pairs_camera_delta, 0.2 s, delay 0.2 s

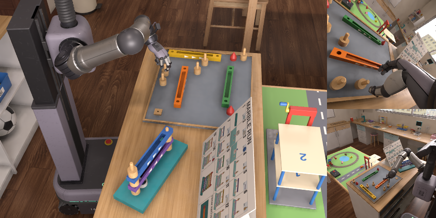R -4 -187 1628, 3 71 71, 71 49 -51, 43, tips 13 11 105, 20 67 105, 5 67 105, -9 34 56. Base. Camera 1961, -3 -70 -71

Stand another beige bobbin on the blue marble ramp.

position x=+1 y=+11 z=+13 rotation rx=+0.0 ry=+0.0 rz=-0.1 grip=+1 thumb thumb_x=+1 thumb_y=-1 thumb_z=+0 index index_x=+0 index_y=+0 index_z=+0 middle middle_x=+0 middle_y=+0 middle_z=+0 | base forward=+0 left=+0 turn_left=+0.0
